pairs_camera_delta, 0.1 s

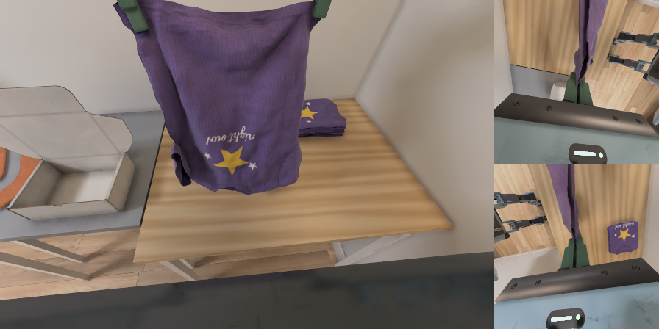R 113 -244 299, -14 63 76, -10 -77 62, 2. L -163 -218 291, 14 60 79, 9 78 -61, 3. Base. Head -5 52. Camera 551, 0 -62 -79

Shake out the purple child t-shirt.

R: position x=-1 y=-20 z=+0 rotation rx=+0.4 ry=+0.1 rz=+0.0 grip=-2 | L: position x=-1 y=-19 z=+0 rotation rx=+0.4 ry=-0.2 rz=+0.0 grip=-3
